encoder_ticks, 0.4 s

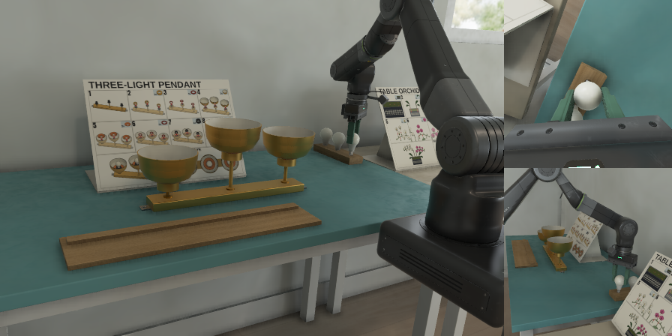R joints 13 55 60 0 65 -46, 660 -206 81, 0 0 -100, -55 84 0, 43. Torso joints 379. Base. Camera -500 825 416, 84 -47 -29, -47 -88 6
2197,2676,2732,2050,2782,1519,43,379,0,0,2048

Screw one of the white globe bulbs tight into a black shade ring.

2171,2612,2762,2050,2818,1412,40,379,0,0,2048
